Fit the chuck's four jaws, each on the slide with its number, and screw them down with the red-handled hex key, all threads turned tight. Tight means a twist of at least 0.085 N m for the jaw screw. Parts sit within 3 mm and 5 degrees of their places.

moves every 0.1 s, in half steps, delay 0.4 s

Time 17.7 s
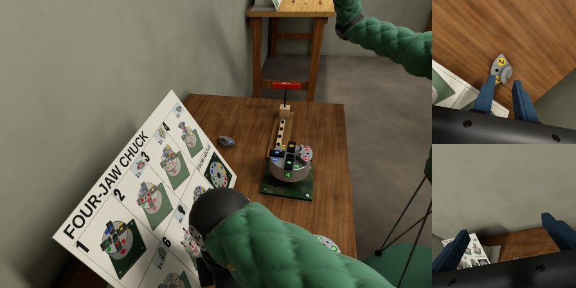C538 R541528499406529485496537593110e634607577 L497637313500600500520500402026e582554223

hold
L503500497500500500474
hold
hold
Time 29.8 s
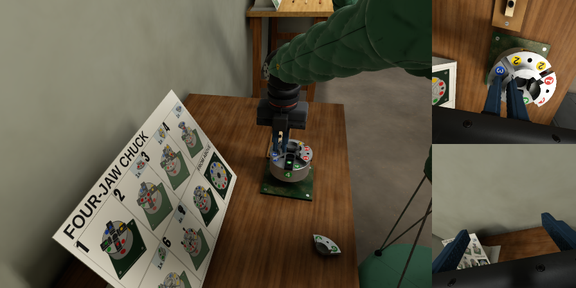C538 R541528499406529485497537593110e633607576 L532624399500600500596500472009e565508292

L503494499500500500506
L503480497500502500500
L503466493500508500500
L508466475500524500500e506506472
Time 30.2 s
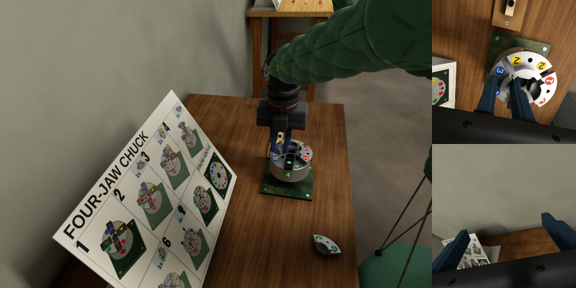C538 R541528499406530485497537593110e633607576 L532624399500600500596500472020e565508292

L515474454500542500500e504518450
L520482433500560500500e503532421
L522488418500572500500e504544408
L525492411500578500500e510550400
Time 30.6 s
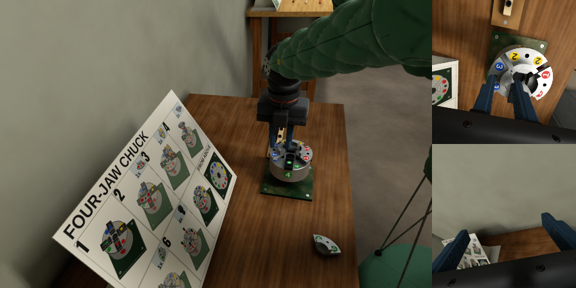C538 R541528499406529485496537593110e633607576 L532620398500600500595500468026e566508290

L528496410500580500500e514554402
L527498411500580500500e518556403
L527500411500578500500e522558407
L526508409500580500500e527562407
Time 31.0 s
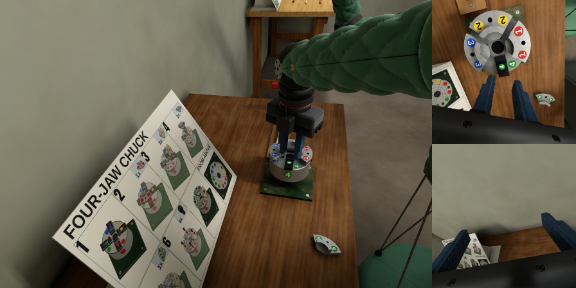C538 R541528499406529485496537593110e633607576 L537616381500600500565500424026e570515267

L524516413498580499500e527562416
L525528417498580499500e524566423
L524540423500580500500e524568430
L519554441500576500500e511564448
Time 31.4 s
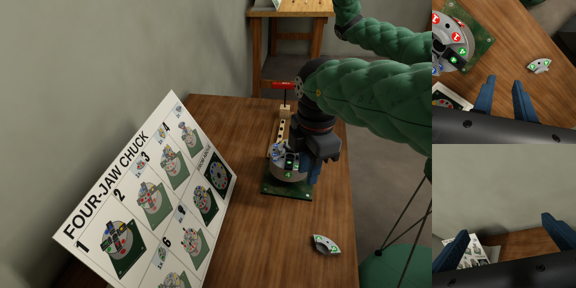C538 R541528499406529485496537593110e633607576 L542617362500600501511501401026e577527245

L514564456500570500500e499562467
L508558477498556499500e487546486
L503546488499542502500e484534497
L502522496499522502500
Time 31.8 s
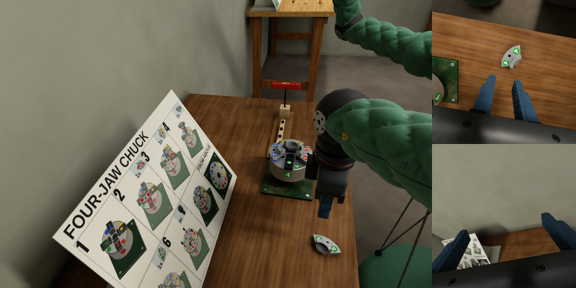C538 R541528499406529485496537593110e633607576 L546624348500600501461501408026e582538232

hold
hold
hold
L503522499
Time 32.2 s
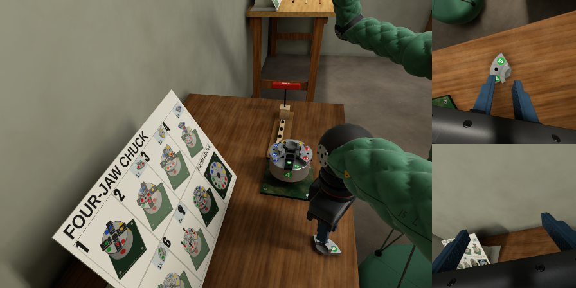C538 R541528499406530485497537593110e633607576 L547636343500600500429500429026e582548226

L503544499
L503546499
L503536499e483512508
L503518499
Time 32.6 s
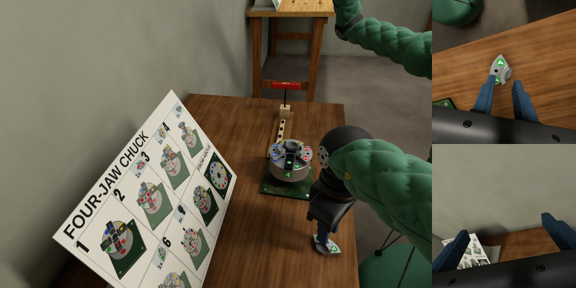C538 R541528499406529485496537593110e633607576 L547638343500600500429500429026e581549227

hold
hold
L503498499500500500474
hold
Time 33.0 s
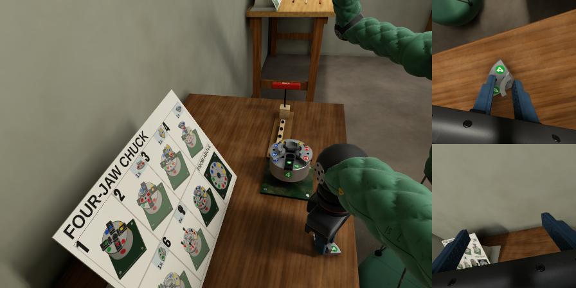C538 R541528499406530485497537593110e633607576 L548646344500600500429500429026e578552228

hold
hold
hold
hold
hold
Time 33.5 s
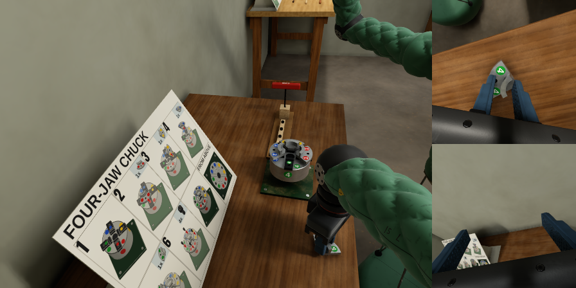C538 R541528499406529485497537593110e633607576 L548646344500600500429500429023e578552228

hold
L501482498500510500500
L501464498500522500500
L502448501502540501500
L501438503502558501500e510488498
L499426508500574500500e505482504
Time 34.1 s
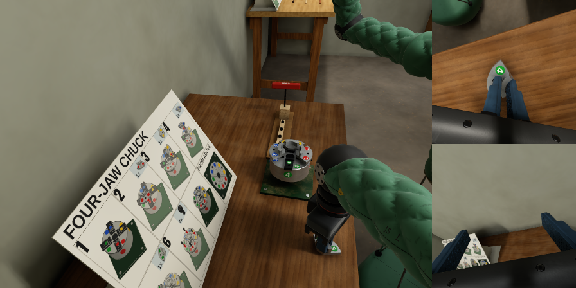C538 R541528499406530485497537593110e633607576 L548646344500600500429500429009e578552228

L497422516500582500500e496480514
L494422528500588500500e484484522
L492428540500588500500e473484532
L491440553500588500500e459486545
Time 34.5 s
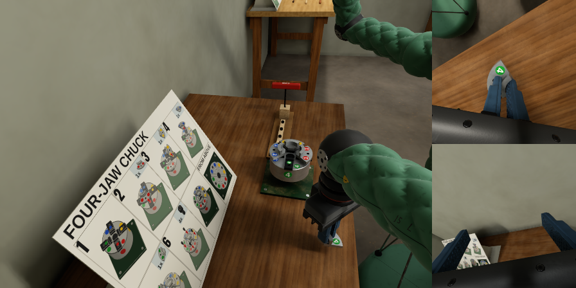C538 R541528499406529485497537593110e633607576 L547634344500600501409500458009e581548226

L487452562500588500500e450488555
L485466570502588501500e441496566
L484482574502586501500e439502567
L482490577502588501500e434510572
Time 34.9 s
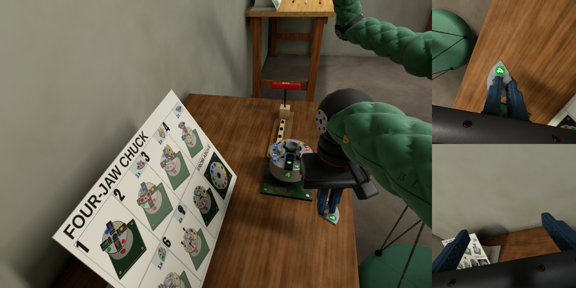C538 R541528499406530485497537593110e633607576 L546621350500600500401500512009e579545230

L484498578502588501500e434518574
L484500578502588501500e435524575
L485504576502586501500e437528575
L488512569502580501500e444530570
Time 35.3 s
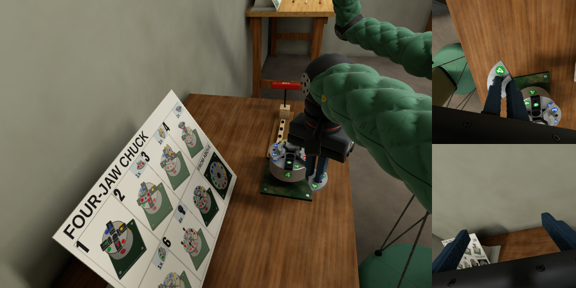C538 R541528499406530485497537593110e633607576 L542613367500600500434500575009e565544246

L489518556502570501500e453530558
L494524534501552503500
L499528513502534501500
L500518500502516501500
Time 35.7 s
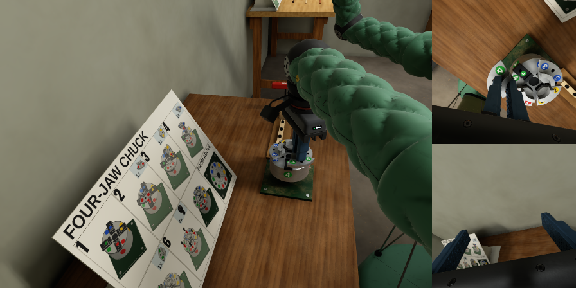C538 R541528499406530485497537593110e633607576 L538614382501600500486500599009e555547257

L502506496
hold
hold
L503500499497500501500
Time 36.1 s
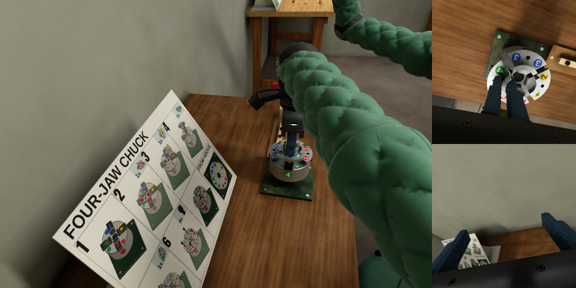C538 R541528499406530485497537593110e633607576 L537620390501600501526499596009e549553265

L503506499
L501508498
L501506498
L503504499
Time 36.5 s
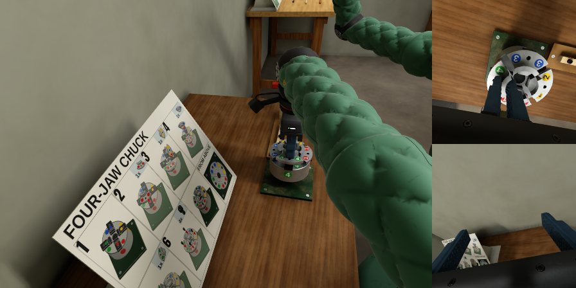C538 R541528499406530485497537593110e634607576 L537621390500600501527499596009e548553265

L503504499
L503502499
hold
hold
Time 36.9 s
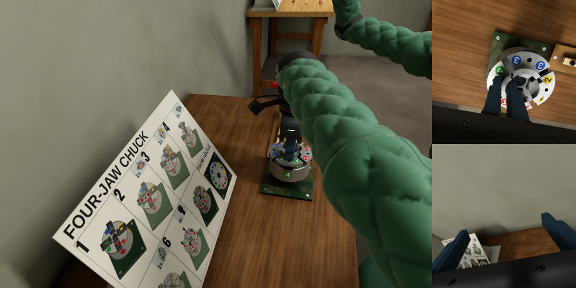C538 R541528499406530485497537593110e633607576 L536623390500600500527500596009e548554266

L503500497500500500511
hold
hold
L501498498
L500486500
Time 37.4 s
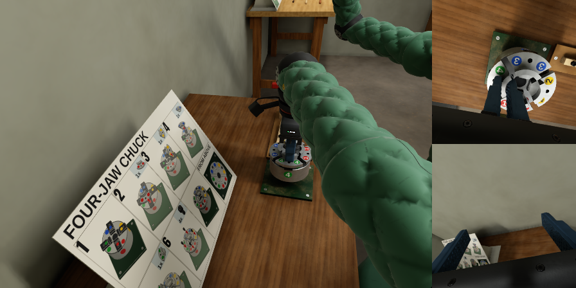C538 R541528499406530485497537593110e633607576 L536623390500600500527500596009e548554266

L503468503500496500500e501486509
L504460526500484500500e496474531
L503466560500470500500e482468566
L503480589500458500500e471472594
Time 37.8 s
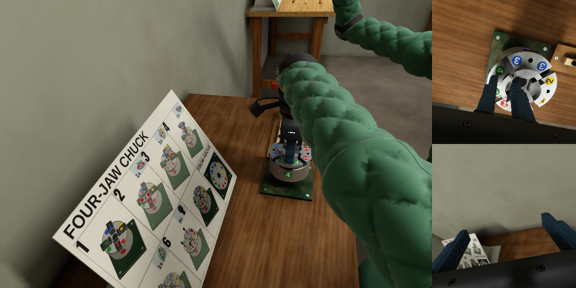C538 R541528499406529485497537593110e633607576 L537624390500600500527500596020e548554266

L504490602500452500500e469474608
L506504603500452500500e472482612
L505520596502452501500e474492606
L505540585501452503500e475504598
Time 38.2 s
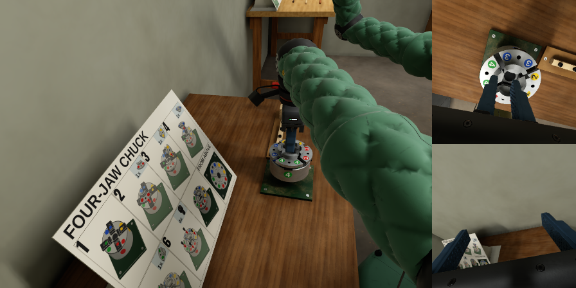C538 R541528499406529485497537593110e633607576 L537618397500600500516500599020e547549272

L503560560501456503500e477516579
L503566534502464501500e481526550
L503558514502470501500e484526532
L503540503500480500500e489522521
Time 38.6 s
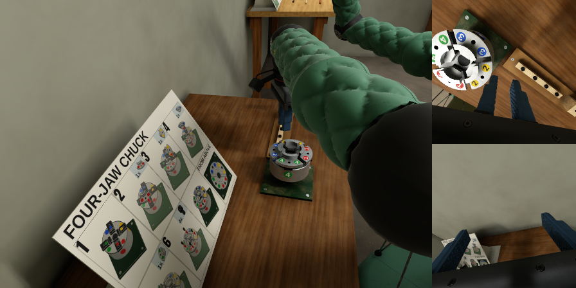C538 R541528499406530485497537593110e633606576 L537620421500600499476501597020e541543299

Le493512510
hold
L501496498
hold
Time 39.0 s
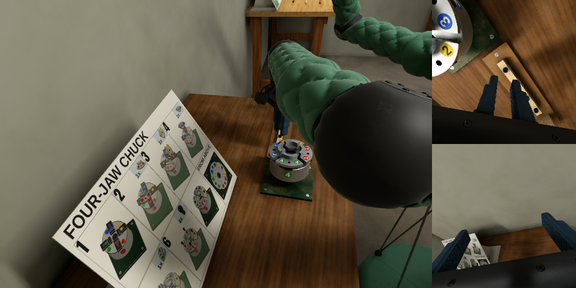C538 R541528499406530485497537593110e633606576 L537633428500600499452500588020e538547306

hold
L501516498502500501500
L499532497
L499536497
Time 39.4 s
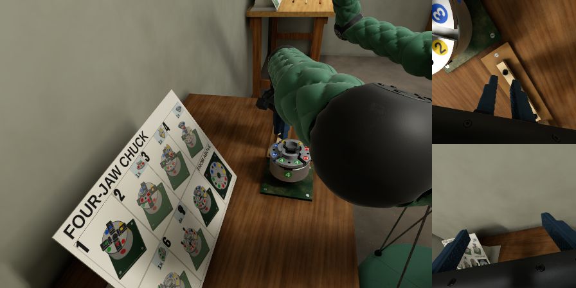C538 R541528499406529485497537593110e633606576 L537634428500600499451501587020e538547306

L501526498
hold
L503502497
Le499502508
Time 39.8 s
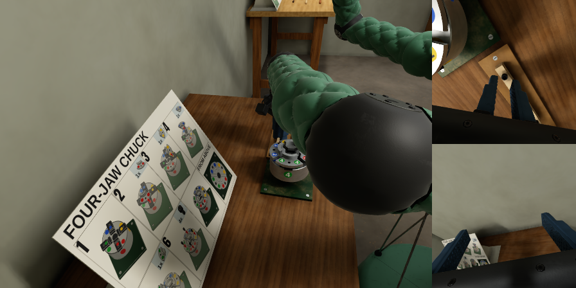C538 R541528499406530485497537593110e633607576 L537639428500600500451500587020e537549306

L501498498500500500480
hold
hold
hold
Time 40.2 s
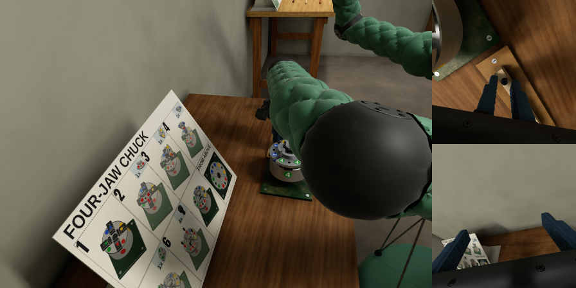C538 R541528499406529485497537593110e633607576 L537642428500600500451500587020e536551306

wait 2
L503480499
L503464499502496501500
L502446496502484501500
L503434493500470500500e513464499
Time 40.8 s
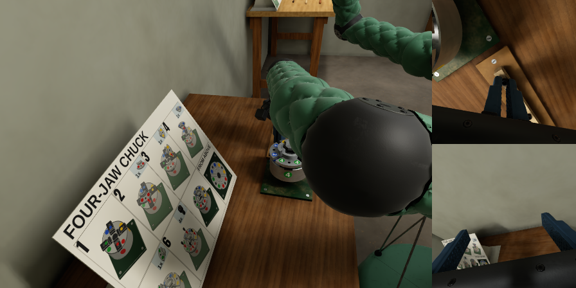C538 R541528499406530485497537593110e633607576 L537642428500600500451500587009e536551307

L505418489500458500500e521448496
L505408483500450500500e527444488
L509412463501446498500e533446468
L514430443501448498500
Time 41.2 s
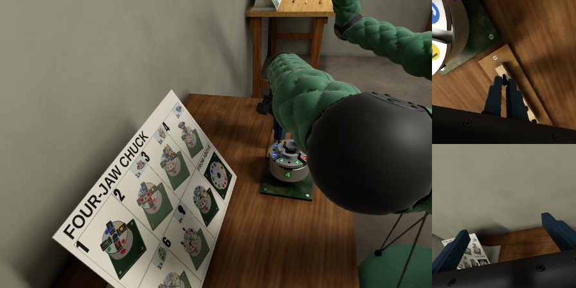C538 R541528499406530485496537593110e633607576 L537634428500600501444499583009e539545305

L515458428500450500500
L517488425498456499500e525480446
L515512444499466497500
L511520463500474500500
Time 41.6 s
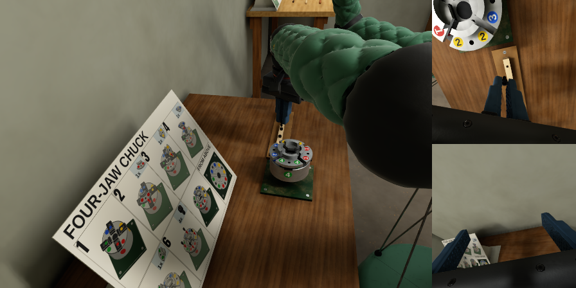C538 R541528499406529485496537593110e633607576 L538616422500600501418499558009e547532296

L504516485500486500500
L502504494
hold
hold
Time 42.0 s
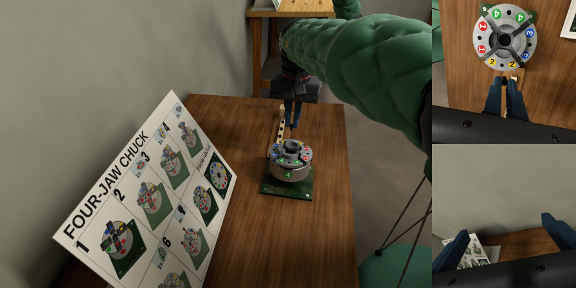C538 R541528499406529485496537593110e633607576 L541615409500600501405500531009e551529286

L503508497
L503518497
L501518498
L501512498
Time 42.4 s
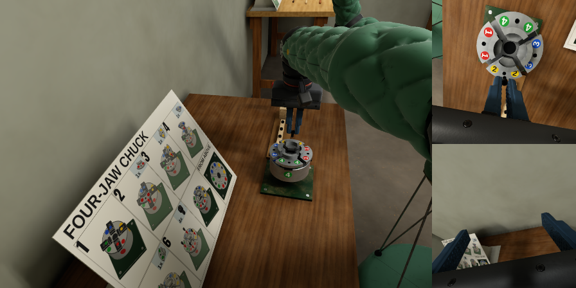C538 R541528499406529485497537593110e633607576 L541617408500600500404500527009e551529286

L503510499
L503510497e494504513
L503508497e495504511
L503504499
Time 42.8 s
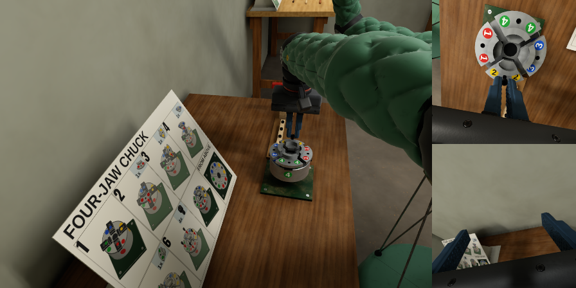C538 R541528499406530485497537593110e633607576 L541620408500600501404500527009e550531286

hold
hold
L503498499500500500513
hold
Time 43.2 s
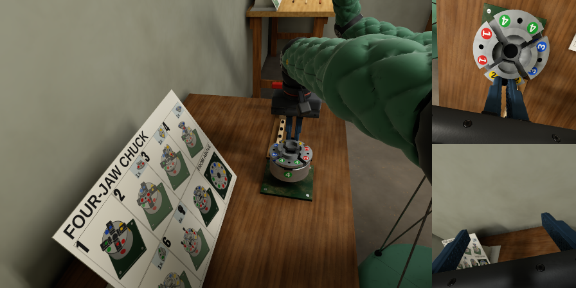C538 R541528499406530485497537593110e633607576 L541623408500600500404500527009e550531286

hold
hold
L501496498
L501484503
L502474512
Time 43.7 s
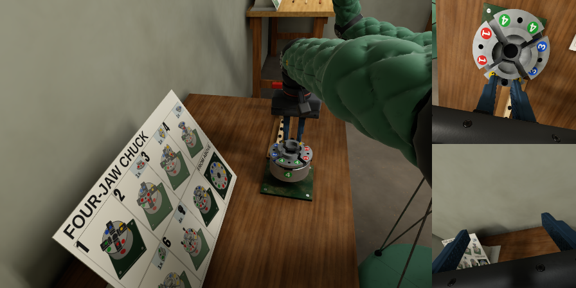C538 R541528499406529485497537593110e633607576 L541623408500600500404500527022e550531287

L499488539
L497512564e474508576
L495530578e469516593
L493536582e469522598
L494538574
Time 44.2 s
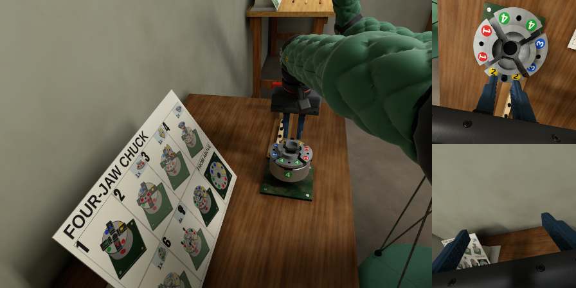C538 R541528499406529485497537593110e633607576 L541620410500600501404500527022e549531290

L497536562
L499534543
L500528526499498502500
L502516512
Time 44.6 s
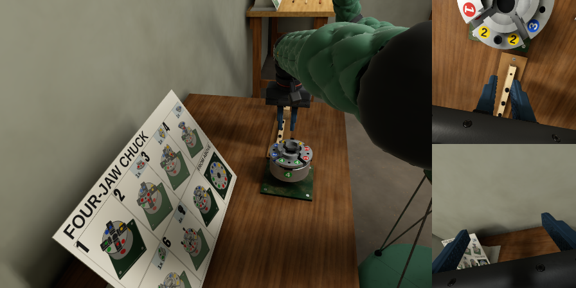C538 R541528499406530485497537593110e633607576 L539627427500600500404500527022e544534308

L503504503
hold
hold
L501516498e493514510
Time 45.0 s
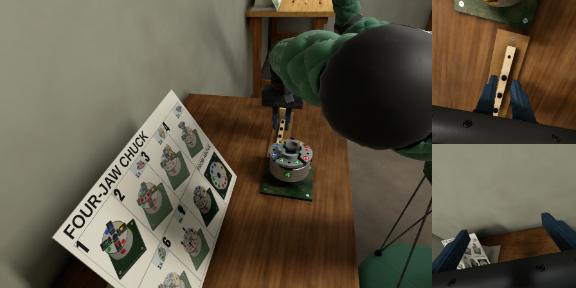C538 R541528499406530485497537593110e633606576 L539634436500600499404500526022e541537317

L501532498503502499500e488524512
L501536498
L499524497
L501514498
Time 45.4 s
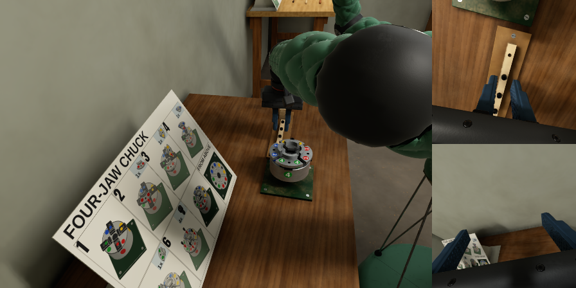C538 R541528499406529485497537593110e633606576 L539636436500600500403500526022e541538317

hold
hold
L503496499500500500478
hold
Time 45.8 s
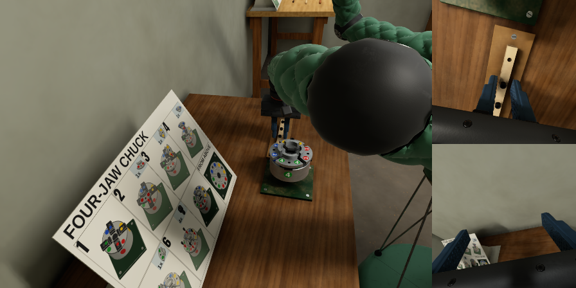C538 R541528499406530485497537593110e633606576 L539642436500600500404500527022e539541317

hold
hold
hold
hold
hold
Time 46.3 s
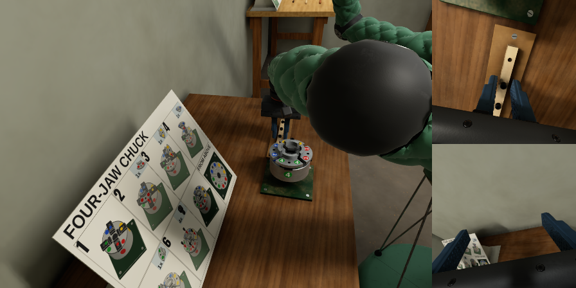C538 R541528499406529485497537593110e633606576 L539642436500600500404500527009e539541318

hold
L502480496
L502460496
L502438494e511478494
L501424487e516470487
L501410472e519468471
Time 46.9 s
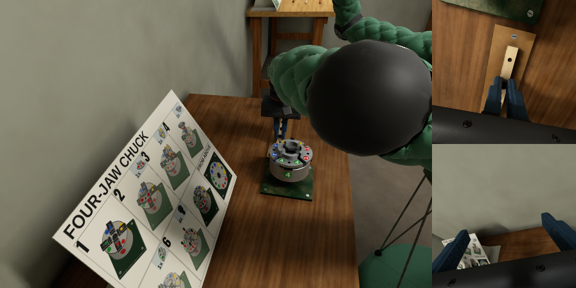C538 R541528499406530485497537593110e633606576 L539641436500600500404500527009e539541317

L499412456e520472454
L496426433e520478437
L495442415e520488422
L495464404e519498415
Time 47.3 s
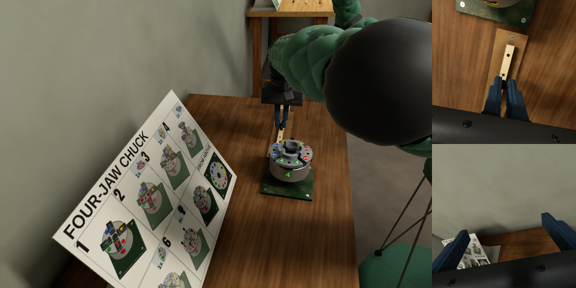C538 R541528499406529485496537593110e633606576 L539628434500600500404500527009e542535314

L494480397e518506412
L494492397e520512413
L495498400e521516415
L495504404e521520420
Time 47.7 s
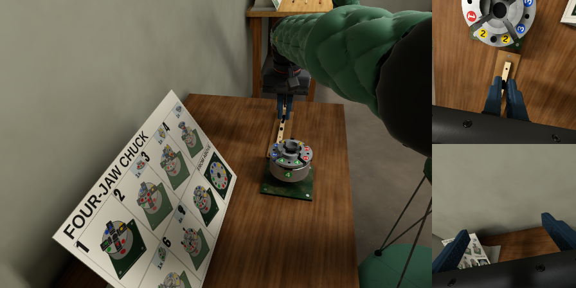C538 R541528499406529485496537593110e633607576 L537614417500600501404500527009e549529294

L496506418e518520432
L498514434e512522451
L499518456
L499512478
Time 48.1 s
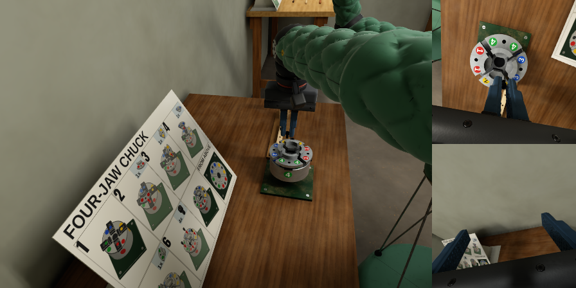C538 R541528499406529485496537593110e634607576 L536613396500600501404500527009e555531274

hold
hold
hold
L503508497
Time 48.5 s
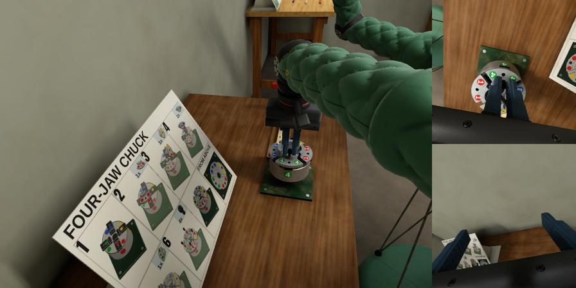C538 R541528499406529485496537593110e634607576 L535617386500600501404500527009e558534265

L505518498
L505520498
L503514497
L501510498
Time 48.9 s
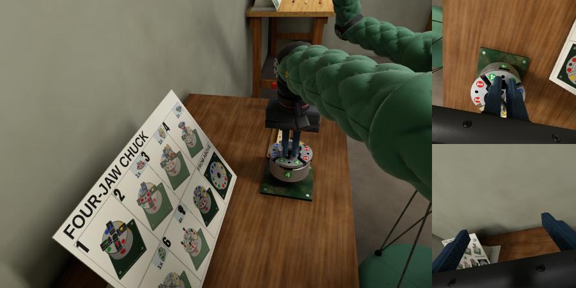C538 R541528499406529485496537593110e634607576 L535617386500600500404500527009e558534265

L501508498
L501508498
L503506497
L503502497
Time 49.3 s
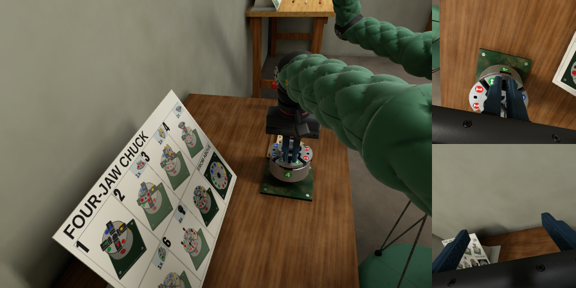C538 R541528499406529485496537593110e633607576 L535621386500600500404500527009e557536265

hold
hold
L503500497500500500513
hold
